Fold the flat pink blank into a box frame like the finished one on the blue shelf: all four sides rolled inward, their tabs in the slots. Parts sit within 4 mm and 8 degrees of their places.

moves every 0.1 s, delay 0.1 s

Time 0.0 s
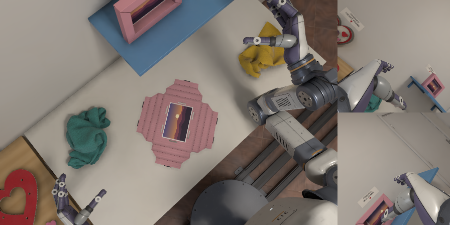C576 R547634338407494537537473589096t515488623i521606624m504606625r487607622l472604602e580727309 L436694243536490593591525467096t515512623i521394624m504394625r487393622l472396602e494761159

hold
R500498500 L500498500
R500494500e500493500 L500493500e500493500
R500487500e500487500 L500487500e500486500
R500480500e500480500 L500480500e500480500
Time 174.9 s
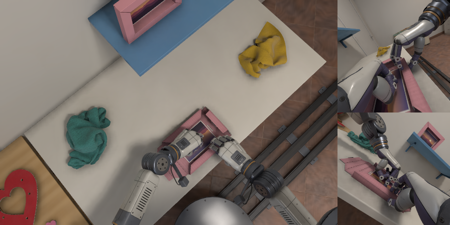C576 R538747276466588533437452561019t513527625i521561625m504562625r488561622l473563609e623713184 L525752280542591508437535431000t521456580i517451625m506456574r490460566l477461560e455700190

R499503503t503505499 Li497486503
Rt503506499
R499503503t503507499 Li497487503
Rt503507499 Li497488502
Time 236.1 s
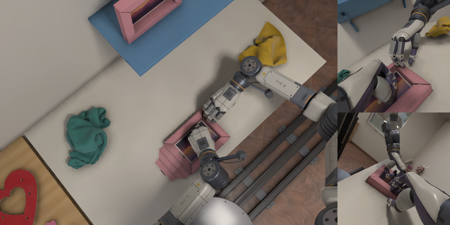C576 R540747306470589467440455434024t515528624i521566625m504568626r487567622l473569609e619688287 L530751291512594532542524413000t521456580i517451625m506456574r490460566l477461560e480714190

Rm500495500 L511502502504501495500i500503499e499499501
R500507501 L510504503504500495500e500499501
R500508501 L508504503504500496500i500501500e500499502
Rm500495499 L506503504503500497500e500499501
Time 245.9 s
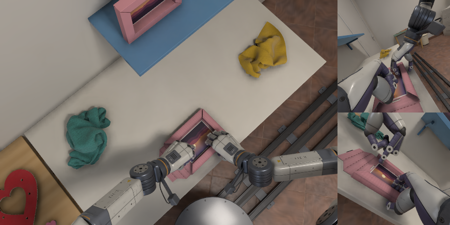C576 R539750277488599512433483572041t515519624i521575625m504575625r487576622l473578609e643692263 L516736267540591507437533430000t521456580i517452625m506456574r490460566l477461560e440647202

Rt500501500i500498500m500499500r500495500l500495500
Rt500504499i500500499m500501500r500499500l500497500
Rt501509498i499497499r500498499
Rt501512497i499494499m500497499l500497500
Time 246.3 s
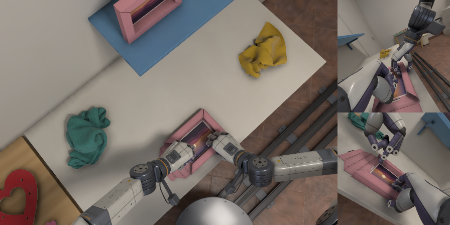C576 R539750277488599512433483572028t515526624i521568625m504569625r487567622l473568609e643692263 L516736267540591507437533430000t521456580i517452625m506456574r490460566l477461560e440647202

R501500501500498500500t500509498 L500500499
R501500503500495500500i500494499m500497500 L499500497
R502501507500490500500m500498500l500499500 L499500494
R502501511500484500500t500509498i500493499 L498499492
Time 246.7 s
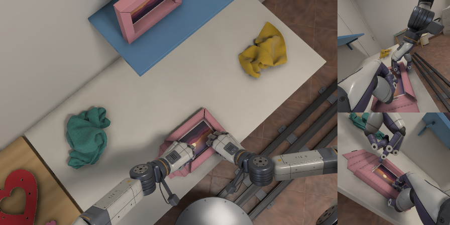C576 R539750277488599512431483570023t516529624i521567625m504567625r487566621l473566609e644691264 L516736267540591507437533430000t521456580i517452625m506456574r490460566l477461560e439647202

R502501513500480500500l500499500 L499499491
R501502514499478500500 L499499492
R500502514499478500500 L502501492499501500500
R500502516500478500500 L504502493499501501500
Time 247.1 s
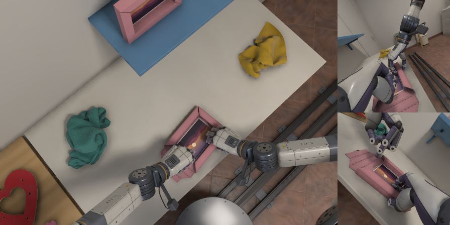C576 R539750281485599508416483551023t517529624i521567626m504567625r487566621l473565609e645679272 L515736263540591507437533430000t521456580i517452625m506456574r490460566l477461560e437648199

R499502515500478500500t497509498i500492498m500498500 L507502493498501501500
R498502515500478500500 L507502494498501501500
R497502514500480500500 L507502495
R496502512500484501500 L505502496499500501500
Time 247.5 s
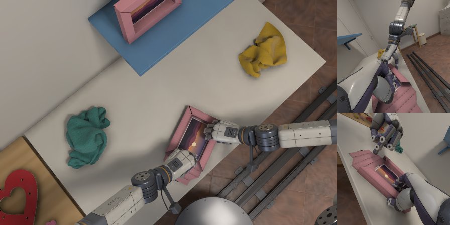C576 R539750286484599503404484524023t517529624i521568626m504566625r487565621l473565609e643669280 L517736260539592505436531430000t521456580i517452625m506456574r490460566l477461560e437648200

R496502510500486500500 L505501496499500501500
R497502509500487500500 L504501496499501501500
R497502509500487500500t496509498 L504501497
R496502508500488500500 L504501497
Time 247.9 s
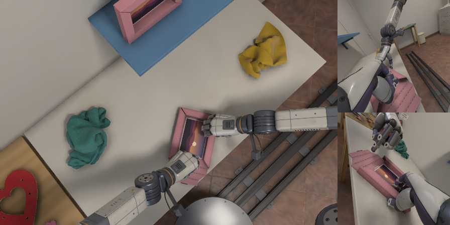C576 R537750291483599500402483504023t517529624i521568626m504566625r487565621l473565609e638663286 L519737259538592503435529430000t521456580i517452625m506456574r490460566l477461560e437648200

R495502506500488500500 L504501497499500501500
R495502505500487500500e493512502 L504501497
R493502507499483500500 L506501496499501502500
R491502509499479500500t495508497 L507502495
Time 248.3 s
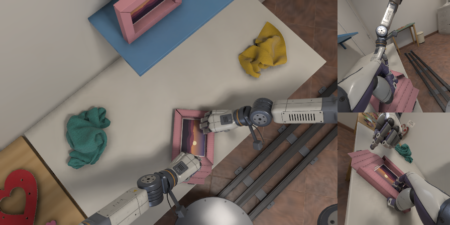C576 R536750294483599498402483489023t517529624i521568626m504566625r487565621l473565609e635663288 L521737257537593502434528430000t521456580i517452625m506456574r490460566l477461560e438648200

R488502510499477500500 L507502495499501501500
R488502509500477501500 L507503494498501501500
R487502508500477501500 L507502493
R487502507500477500500 L507502494499501502500
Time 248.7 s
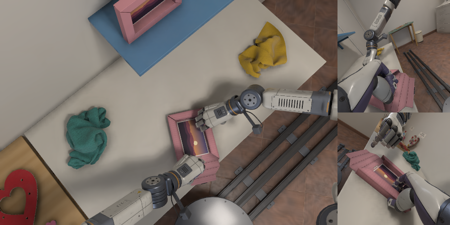C576 R532750298484598493409483463023t515529624i521567625m504566625r487565621l473565609e629670290 L523738255535594500433525430000t521456580i517452625m506456574r490460566l477461560e438649201

R486501507499477500500 L507502494499501502500
R487502506499478500500 L507502495
R490502504500483500500 L506502495498500501500
R493501501500489500500 L504502497
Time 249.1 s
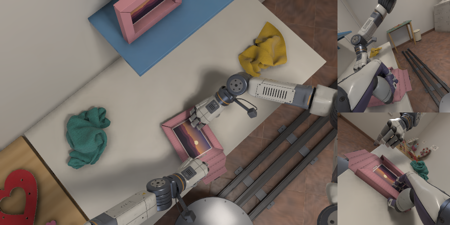C576 R528750301486598488423482438023t515529623i521567625m504566625r487566621l473565609e618676293 L526739252533594499431523431000t521456580i517452625m506456574r490460566l477461560e439649202

hold
L501500500
L500500500
hold
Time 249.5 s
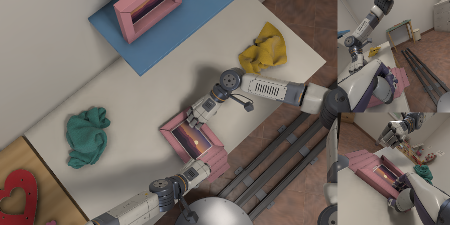C576 R526750302487598487429482432023t515529623i521567625m504566625r487566621l473565609e614678294 L527739251533595497431522430000t521456580i517452625m506456574r490460566l477461560e440650202

hold
R498502500500497500500
R496501501500493500500
R496501501500493500500
Rt498507499i500493498m500498499
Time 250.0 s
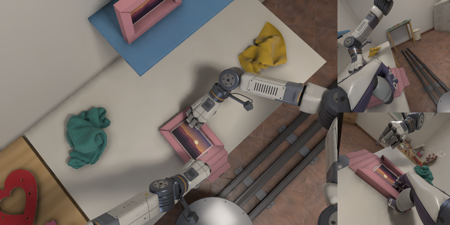C576 R526750302488598487432482429023t515529623i521567625m504566625r487566621l473565609e613678295 L527739251532595497431522430000t521456580i517452625m506456574r490460566l477461560e439650202

Rt499503499i500497499m500499499r500499500
Rt501500500i500501500m500501500r500501500
Rt500498500i500503500m500503500r500503500l500503500
Rt500496500i500505500m500505500r500505500l500505500
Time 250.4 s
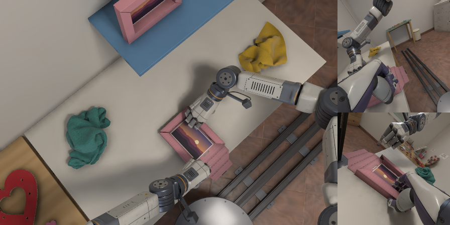C576 R525750302488598487434482427024t515528624i521568625m504567625r487566621l473565609e611679295 L527739251533595497431522430000t521456580i517452625m506456574r490460566l477461560e439650202

R500501499t500493500i500506500m500506500r500506500l500510500
Ri500504500l500509500
Rt500497501i500501500
hold
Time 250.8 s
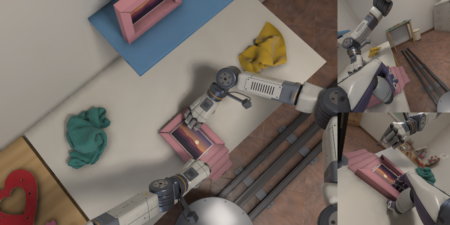C576 R525751302488598486434482427037t515522624i521574625m504573625r487573621l473574609e611679295 L527739251533595497431522430000t521456580i517452625m506456574r490460566l477461560e439650202

Rt500499501l499500500
Re501510495
Re501518491
Re501523488
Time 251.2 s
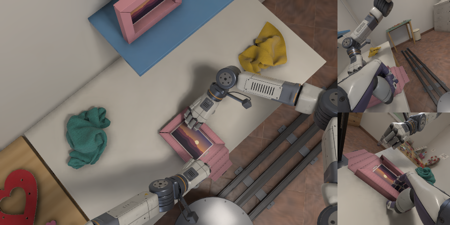C576 R525750302488598486434482427038t515521625i521573625m504574625r487573621l472576609e612680295 L527739251533595497431522430000t521456580i517452625m506456574r490460566l477461560e439650202

Rt501499500e500522488
Re498522488
Re497522487
Rt501499500e496522487
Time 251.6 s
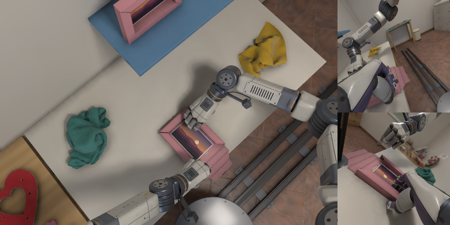C576 R525750302488598486434482427038t515521625i521573625m504574625r487573621l472576609e612688290 L527739251533595497431522430000t521456580i517452625m506456574r490460566l477461560e439650202

Re494523486
Rt500498500e492524485
R500500500t500495499i500503500m500503500r500504500l500504500e491523485
R500491500t500485499i500511500m500511500r500512500l500511500e495513491
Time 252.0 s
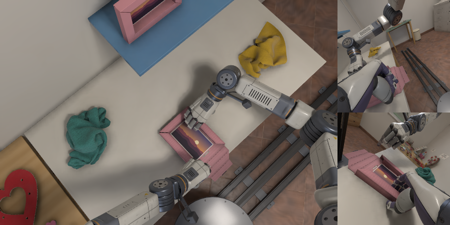C576 R525750302488598486434482427038t515520624i521574625m504574625r487573621l472576609e610697284 L527739251533595497431522430000t521456580i517452625m506456574r490460566l477461560e439650202

R500478500t500484499
R506473493500508500500t500493500
R515478484500518501500t500500501
R524486475499527502500t500503501 L501501500
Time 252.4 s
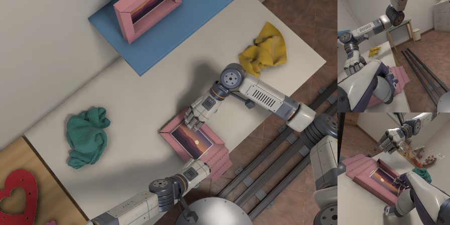C576 R526743300488598487429482432063t515507624i521584625m504584625r487585621l472587609e612699282 L527739252533594497431522430000t521456580i517452625m506456574r490460566l477461560e439650202

R527490471498531503500 L502502501
R527493470498532503500 L503503502
R524495472499530502500e559464473 L503504503
R522496473499529502500 L503505503
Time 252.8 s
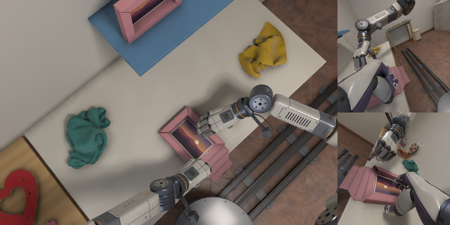C576 R536739290480598493408479466060t515509625i521584625m504585625r487585621l472587609e637693271 L528740252533595497431522430000t521456580i517452625m506456574r490460566l477461560e440650202

R519497473499528504500e542473467 L503505503
R517498473499528506500e533503443 L503505502
R514500473501530508500e523528417 L503505503
R512501475502532509500e510541394 L504505503
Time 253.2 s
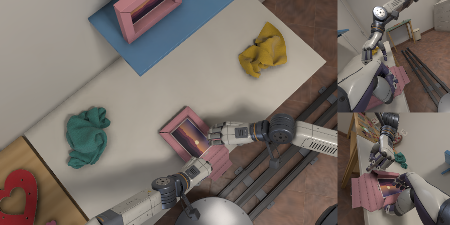C576 R543738280473596501404473503060t515509625i521584625m504585625r487585621l472587609e654683257 L529742253533594497431522430000t521456580i517452625m506456574r490460566l477461560e441652204

R510502476503532510500e494540382 L504505503
R509503477503531511500e480530377 L504506503
R509506476505527513500e476509388 L503506503
R509508474507524516500 L503506503
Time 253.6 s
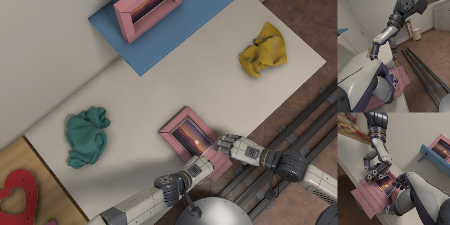C576 R546738271463591519419458540060t515509625i521584625m504585625r487585621l472587609e653698213 L531744254533595497431522430000t521456580i517452625m506456574r490460566l477461560e443654205

R509511474510518519500 L503505503
R509513476512514522500 L504505503
R509517479510511525500 L504505504
R509521483506509529500 L504506504
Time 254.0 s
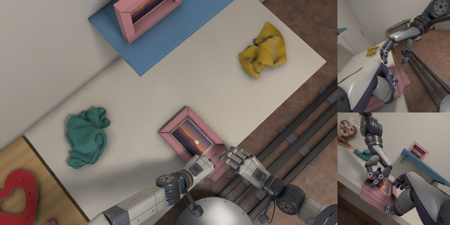C576 R549742262447574541445433550060t515509625i521584625m504585625r487585621l472587609e651691189 L532746255533595497431522430000t521456580i517452625m506456574r490460566l477461560e444656206

R506522487501507532500 L503506504
R503521493496505532500 L503506503
R497515500495503525500 L503504502
R489508507496501514500 L503503502
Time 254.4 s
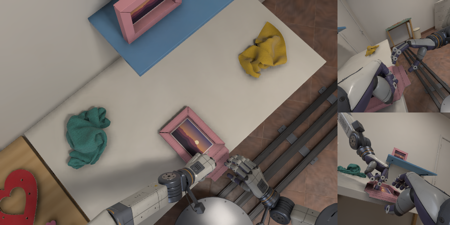C576 R551749257426548547481418554060t515509625i521584625m504585625r487585621l472587609e652695200 L533749257532595497431522430000t521456580i517452625m506456574r490460566l477461560e446658207

R487502508 L502502502
hold
hold
hold
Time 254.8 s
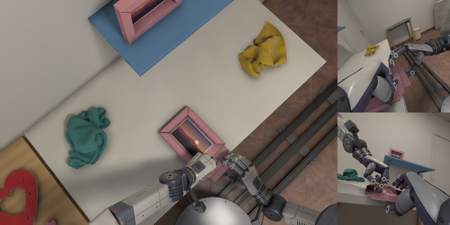C576 R547750259422543546488418556060t515509625i521584625m504585625r487585621l472587609e648701203 L534749257533595497431522430000t521456580i517452625m506456574r490460566l477461560e447659208

hold
L500501500
R501499501500499500500 L501506500
R502499502500498500500 L502513500500498500500
R502498502 L502519500
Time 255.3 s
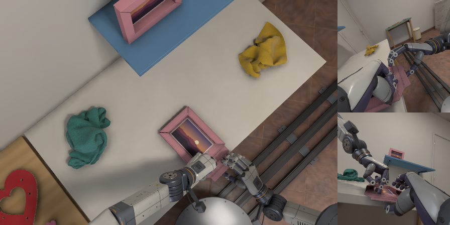C576 R547750259422543546487418556060t515509625i521584625m504585625r487585621l472587609e648701203 L534751257533595497432522430000t521456580i517452625m506456574r490460566l477461560e447660208

R501497501 L501521500
R501495500 L499522498
R500492502 L499522496
R499490503
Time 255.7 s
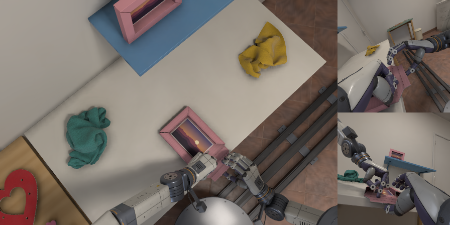C576 R548748259422543545487418555061t515509625i521584625m504585625r487585621l472587609e649700204 L535752258534594499433524430000t521456580i518456623m506456574r490460566l477461560e447664207

R498489504 Li499495502
R498489504t501503500 L500522495
R497489505t501506500
R496491507t502508500 L500522495
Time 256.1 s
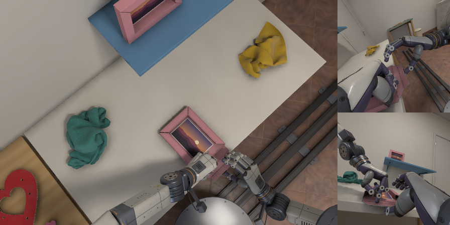C576 R547744260422543545486418555066t514504624i521584625m504585625r487585621l472587609e651698203 L535752258534594499433524430000t521456580i518456623m506456574r490460566l477461560e447665207

R495492508t502509500 L501522494i499494502
R494494508t503510500
R493496508t502511500
R494498508t503511500 Li498493502
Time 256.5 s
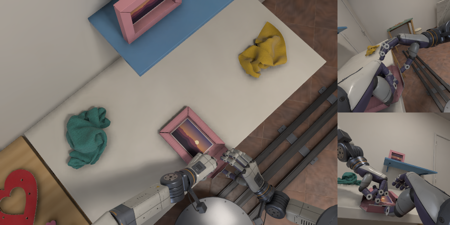C576 R545742262422543545486418555064t514505624i521584625m504585625r487585621l472587609e651698203 L535752258534594500433524430000t521456580i518455623m506456574r490460566l477461560e447665206

R495500508t503511500
Rt503511500 Li498490503
Rt502510500 L502521495i498491503
R498500504
